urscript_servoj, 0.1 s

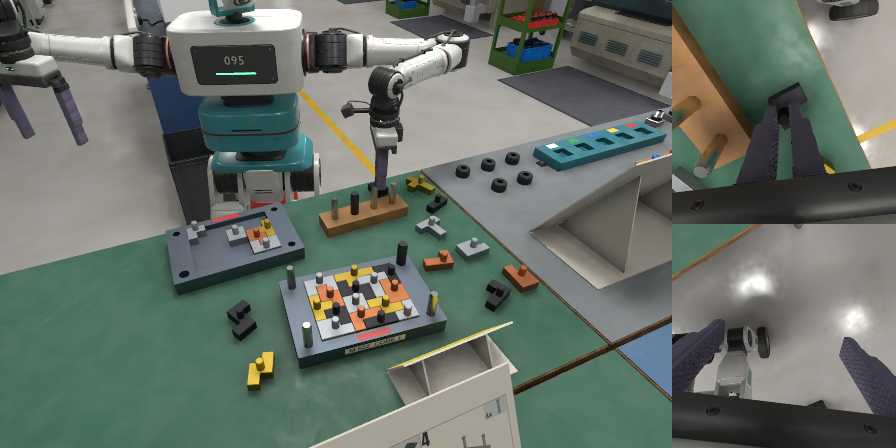R joints 126 73 -95 109 -69 114 -125, 360 -370 218, 0 0 -100, -26 -97 1, 128. L joints 114 89 -112 133 92 -91 -44, 303 356 37, 0 0 -100, -100 -3 0, 13. Torso joints 312. Base. Camera 1211 238 638, -78 0 -63, 2 100 -2
servoj([2.1995, 1.2674, -1.6636, 1.9031, -1.2103, 1.9884, -2.1795]) # right
rq_move(0) # right
servoj([1.9930, 1.5535, -1.9598, 2.3294, 1.5984, -1.5941, -0.7622]) # left
rq_move(230) # left
set_torso([0.312])
set_base([0.000, 0.000, 0.0000])

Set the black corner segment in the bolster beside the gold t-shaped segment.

servoj([2.1985, 1.2678, -1.6643, 1.9020, -1.2113, 1.9877, -2.1813]) # right
servoj([2.0123, 1.4653, -1.9174, 2.3132, 1.6654, -1.6120, -0.6956]) # left
rq_move(255) # left
